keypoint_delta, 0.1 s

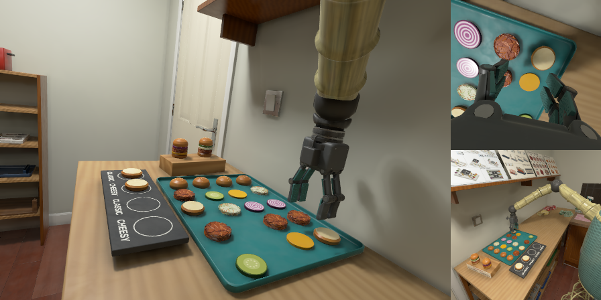R 225 204 510, -1 100 0, 48 1 -88, 73. Base. Camera 285, 3 21 98, 99 -14 0

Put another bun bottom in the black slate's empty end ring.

R535511492501501500501501500 B500500500
